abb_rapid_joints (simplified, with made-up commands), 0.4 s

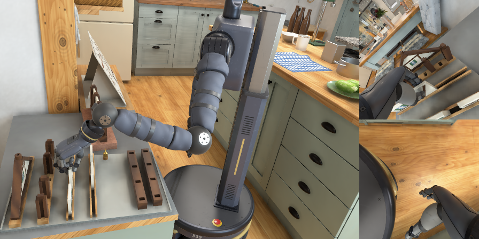R joints 21 25 -127 40 -123 11 -94, 121 -309 288, -65 17 -74, 69 -29 -67, 96, tips 15 -12 123, 21 106 124, 4 106 125, -13 107 122, -28 104 102. L joints -6 44 36 94 39 -74 5, 424 631 776, 0 0 -100, -88 -48 0, 4, tips 15 -37 124, 24 -56 125, 6 -56 125, -10 -40 65, -21 -39 59. Torso joints 603. Base. Camera -10 1325 1413, 14 -87 -48, -97 -22 12
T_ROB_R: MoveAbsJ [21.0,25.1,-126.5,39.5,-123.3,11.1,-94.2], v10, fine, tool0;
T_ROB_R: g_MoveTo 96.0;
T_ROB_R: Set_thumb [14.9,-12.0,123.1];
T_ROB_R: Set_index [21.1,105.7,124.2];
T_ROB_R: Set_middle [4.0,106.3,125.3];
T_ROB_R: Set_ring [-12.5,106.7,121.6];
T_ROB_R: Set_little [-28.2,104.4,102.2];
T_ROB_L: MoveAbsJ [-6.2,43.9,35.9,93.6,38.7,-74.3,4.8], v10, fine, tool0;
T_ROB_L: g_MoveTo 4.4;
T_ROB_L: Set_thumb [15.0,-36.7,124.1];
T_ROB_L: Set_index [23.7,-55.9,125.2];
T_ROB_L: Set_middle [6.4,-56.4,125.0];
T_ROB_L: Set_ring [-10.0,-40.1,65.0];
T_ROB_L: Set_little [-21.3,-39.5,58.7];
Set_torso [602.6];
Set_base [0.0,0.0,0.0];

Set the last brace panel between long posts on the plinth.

T_ROB_R: MoveAbsJ [20.9,25.1,-126.6,39.4,-123.2,11.1,-94.2], v10, fine, tool0;
T_ROB_L: MoveAbsJ [-5.9,44.9,36.5,94.9,39.3,-76.4,5.5], v40, fine, tool0;
T_ROB_L: g_MoveTo 0.0;
T_ROB_L: Set_thumb [15.9,-48.8,120.5];
T_ROB_L: Set_index [22.6,-50.8,123.3];
T_ROB_L: Set_middle [5.9,-51.9,123.3];
T_ROB_L: Set_ring [-9.9,-40.0,60.0];
T_ROB_L: Set_little [-20.2,-39.5,55.0];
